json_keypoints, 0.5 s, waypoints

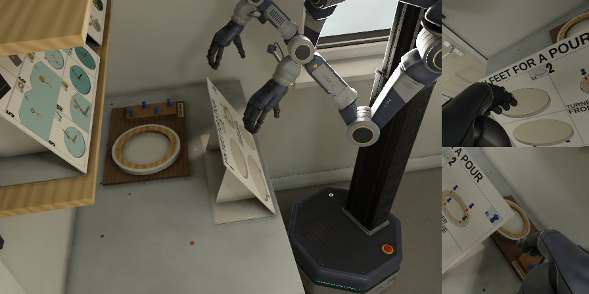R 345 -387 263, 0 0 -100, 100 0 0, 96, tips 15 -12 123, 21 106 124, 4 106 125, -13 107 122, -28 104 102. L 435 -47 268, -3 1 -100, -100 5 3, 81, tips 15 2 124, 21 -94 126, 4 -95 125, -12 -96 122, -28 -96 107. Base. Camera 994 745 1088, -33 -64 -69, -86 51 -5
{"right": {"points": [345.2, -387.3, 383.4, 286.9, -387.1, 263.5, 402.9, -387.1, 263.3], "thumb": [14.9, -12.0, 123.1], "index": [21.1, 105.6, 124.2], "middle": [3.9, 106.3, 125.3], "ring": [-12.6, 106.7, 121.6], "little": [-28.2, 104.3, 102.2]}, "left": {"points": [438.2, -48.3, 387.6, 384.5, -45.0, 269.0, 485.5, -50.0, 266.3], "thumb": [15.2, 1.7, 124.4], "index": [21.0, -93.6, 125.6], "middle": [4.1, -95.3, 125.3], "ring": [-12.5, -95.7, 121.6], "little": [-27.9, -96.0, 106.5]}, "base": [0.0, 0.0, 0.000]}

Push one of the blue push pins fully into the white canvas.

{"right": {"points": [344.7, -387.4, 383.5, 286.5, -387.2, 263.6, 402.5, -387.2, 263.4]}, "left": {"points": [484.9, -87.2, 438.1, 438.8, -76.8, 322.7, 505.0, -90.2, 315.1], "thumb": [15.2, -20.4, 124.4], "index": [21.0, -79.1, 125.6], "middle": [4.1, -82.0, 125.3], "ring": [-12.5, -79.3, 121.6], "little": [-27.7, -81.3, 109.5]}, "base": [0.0, 0.1, 0.000]}
